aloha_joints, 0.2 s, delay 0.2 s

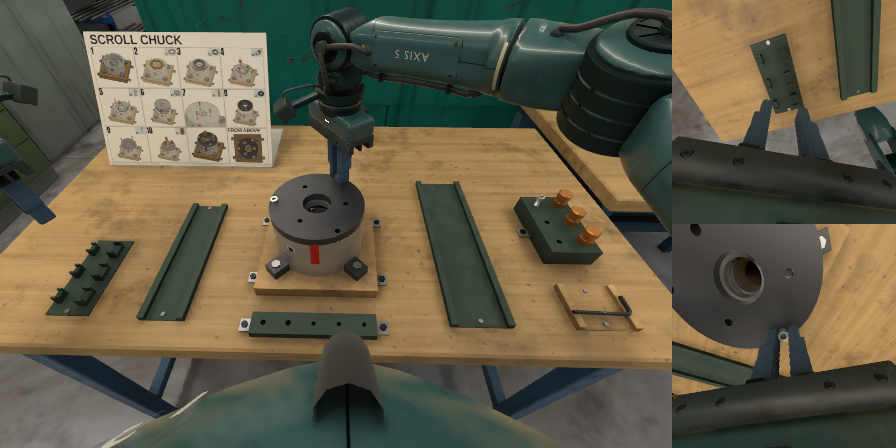R joints 100 3 -102 61 -76 85 109, 541 8 1001, 0 0 -100, 80 59 0, 12. L joints 81 79 -69 101 -90 101 -8, 409 443 1027, 1 0 -100, -49 -87 -1, 29. Torso joints 403. Base. Head 2 47. Camera 110 2 1331, 68 2 -73, 3 -100 0
[1.405, 1.386, -1.201, 1.761, -1.568, 1.769, -0.145, 0.26, 1.747, 0.059, -1.778, 1.058, -1.318, 1.491, 1.905, 0.11, 0.403, 0.000, 0.000, 0.000, 0.028, 0.820]

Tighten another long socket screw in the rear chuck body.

[1.405, 1.387, -1.201, 1.762, -1.568, 1.768, -0.145, 0.26, 1.779, 0.054, -1.834, 1.063, -1.261, 1.462, 2.774, 0.00, 0.403, 0.000, 0.000, 0.000, 0.029, 0.820]
